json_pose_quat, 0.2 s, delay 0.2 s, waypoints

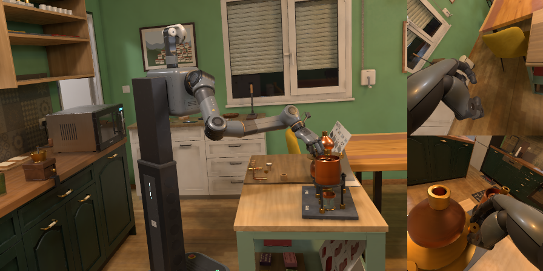R 279 -718 1004, 27 -12 -95, -38 -92 0, 22, tips 15 27 123, 25 65 125, 6 66 124, -14 43 56. L 521 351 1167, 0 0 -100, -100 9 0, 17, tips 17 -23 108, 26 -69 109, 6 -44 75, -13 -40 67. Base. Camera -1165 -1654 1464, 63 75 -20, 75 -65 -8
{"right": {"position": [0.279, -0.718, 1.004], "rotation": [0.031, 0.970, -0.193, 0.147], "gripper": 0.022, "thumb": [0.015, 0.027, 0.123], "index": [0.025, 0.065, 0.125], "middle": [0.006, 0.066, 0.124], "ring": [-0.014, 0.043, 0.056]}, "left": {"position": [0.521, 0.351, 1.167], "rotation": [0.000, 0.676, -0.737, -0.001], "gripper": 0.017, "thumb": [0.017, -0.023, 0.108], "index": [0.026, -0.069, 0.109], "middle": [0.006, -0.044, 0.075], "ring": [-0.013, -0.040, 0.067]}, "base": [0.000, 0.000, 0.000]}

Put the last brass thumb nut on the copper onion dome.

{"right": {"position": [0.279, -0.719, 1.004], "gripper": 0.028, "thumb": [0.017, 0.024, 0.124], "index": [0.026, 0.070, 0.125], "middle": [0.006, 0.070, 0.124], "ring": [-0.013, 0.040, 0.066]}, "left": {"position": [0.522, 0.351, 1.168], "rotation": [0.000, 0.675, -0.738, -0.001], "gripper": 0.018, "middle": [0.006, -0.044, 0.074], "ring": [-0.013, -0.040, 0.066]}}
